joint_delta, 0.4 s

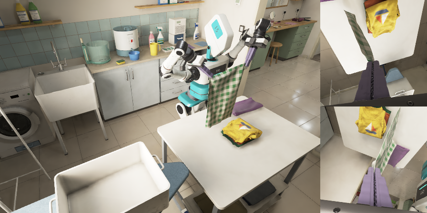R joints -23 117 65 59 -35 112 111, 393 -386 467, 27 68 -69, -96 11 -27, 2. L joints 151 1 -119 50 -12 87 -51, 428 -87 468, 11 -49 -86, 98 -12 19, 2. Torso joints 264. Base. Camera 1058 -1193 952, -68 45 -57, 57 82 -3

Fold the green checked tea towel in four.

R479492483506518502508499 L480442485433480569511498 B500500500
